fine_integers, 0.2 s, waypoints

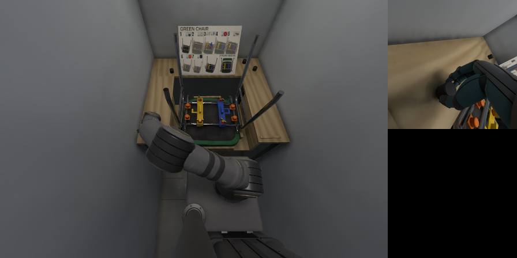R 398 374 167, 0 -9 -100, 96 30 -2, 23, tips 13 21 104, 20 57 106, 5 57 105. Base. Head 0 62. Camera 3 159 834, 47 0 -88, 0 -100 0
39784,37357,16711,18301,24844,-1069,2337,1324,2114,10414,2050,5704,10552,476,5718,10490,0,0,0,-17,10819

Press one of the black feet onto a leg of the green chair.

41786,38354,29711,14567,27251,-1103,841,1474,3668,9967,1918,4819,10341,463,4938,10205,-35,1,2,-64,10816
